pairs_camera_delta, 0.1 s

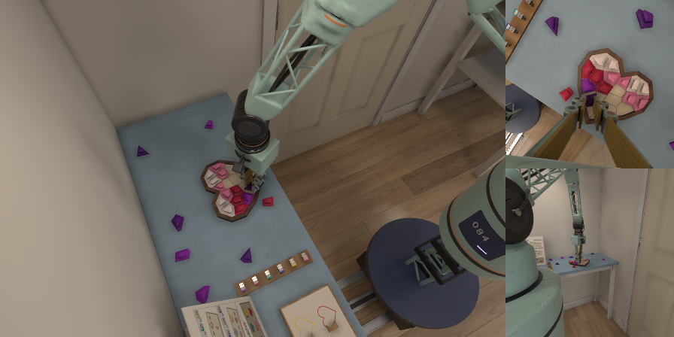R -2 45 1050, 0 50 87, -79 -53 30, 18. Base. Camera 986, 1 -50 -87

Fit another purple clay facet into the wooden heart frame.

position x=+0 y=+1 z=+3 grip=-4 | base forward=+0 left=+0 turn_left=+0.0
